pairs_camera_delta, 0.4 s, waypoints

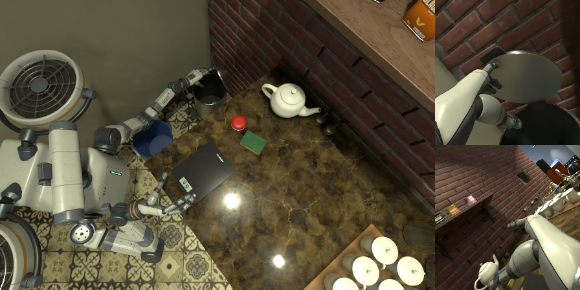R -131 131 684, 63 -77 12, 73 52 -45, 96, tips 15 -12 123, 21 106 124, 4 106 125, -13 107 122, -28 104 102. L -76 -400 1347, 48 -4 88, -60 71 37, 96, tips 15 -11 128, 26 -142 98, 1 -105 127, -16 -100 124, -29 -105 102. Camera 1697, -1 -26 -97

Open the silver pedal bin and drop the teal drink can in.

L: position x=-22 y=+10 z=+4 rotation rx=-1.5 ry=-1.8 rz=+1.0 thumb thumb_x=+0 thumb_y=+0 thumb_z=+0 index index_x=+0 index_y=+0 index_z=+0 middle middle_x=+0 middle_y=-1 middle_z=+0 ring ring_x=-1 ring_y=-3 ring_z=+0 little little_x=+1 little_y=+0 little_z=+0
